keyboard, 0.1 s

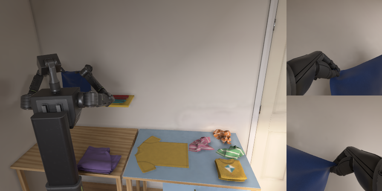R -537 450 1859, -22 63 74, 15 -73 67, 0, tips 9 35 105, 15 41 105, 3 40 106, -11 38 102, -24 40 92. L -774 451 1910, 74 53 41, -15 73 -67, 0, tips 13 -34 106, 20 -41 105, 6 -40 106, -8 -36 47, -18 -35 43. Base. Camera 1906, -2 36 93, 100 5 0

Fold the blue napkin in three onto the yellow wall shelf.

R> a1 f3 s1 L> f3
